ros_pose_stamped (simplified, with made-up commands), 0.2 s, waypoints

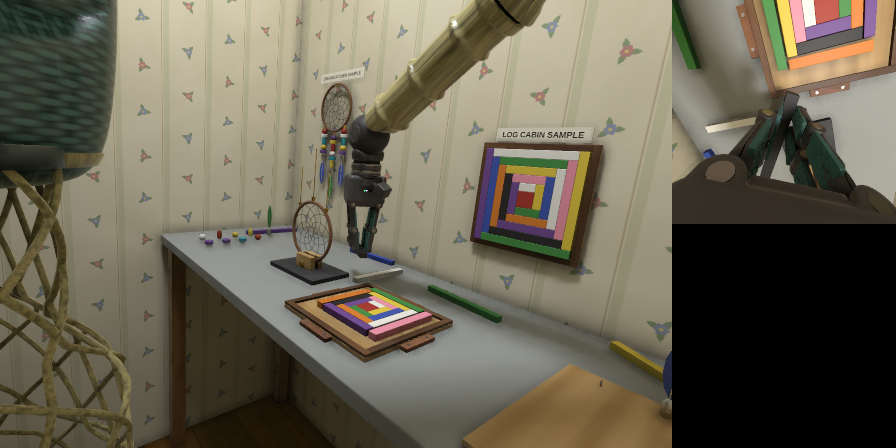R 602 -253 107, 3 0 -100, -68 74 -2, 15. Camera -91 -620 289, 83 52 -18, 54 -84 8
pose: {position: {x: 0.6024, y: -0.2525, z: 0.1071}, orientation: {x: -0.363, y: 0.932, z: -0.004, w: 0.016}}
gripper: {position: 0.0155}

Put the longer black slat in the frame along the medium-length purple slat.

pose: {position: {x: 0.5467, y: -0.2861, z: 0.1038}, orientation: {x: -0.407, y: 0.913, z: -0.023, w: 0.033}}
gripper: {position: 0.0000}
